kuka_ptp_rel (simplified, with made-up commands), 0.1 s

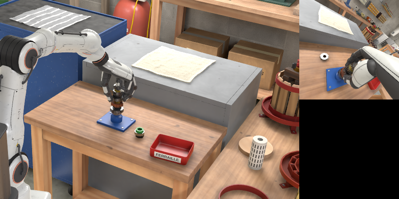R joints 18 9 101 -48 54 46, 616 -256 124, 1 0 -100, 50 -86 0, 33, tips 21 41 176, 34 95 178, 9 97 177, -14 58 81, -31 59 73. Torso joints 350. Camera -1147 -523 1088, 88 7 -48, 11 -99 7

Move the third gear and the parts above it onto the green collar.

PTP_REL {A1 -0.01, A2 -0.43, A3 -1.28, A4 0.32, A5 1.73, A6 -1.75}
GRIP(18.4)
